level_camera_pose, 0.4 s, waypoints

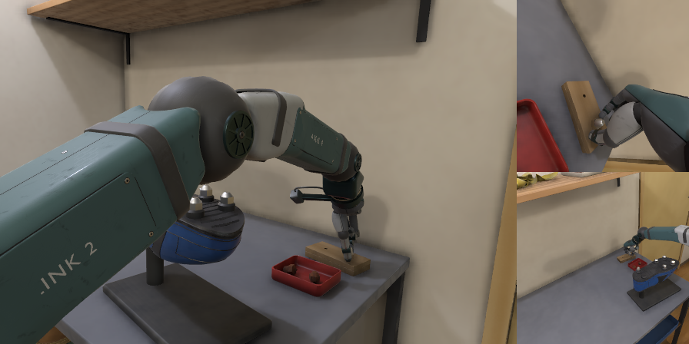R 203 290 728, 16 99 -6, 36 0 93, 16, tips 15 25 125, 15 69 125, 7 43 74. Base. Camera 328, 1 17 98, 100 -4 0
R551573432516599494536500593016t500500500i500500500m500500500 B500500500

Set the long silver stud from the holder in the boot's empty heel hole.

R551573432516599494536500593008t500505500i500494500m500500499
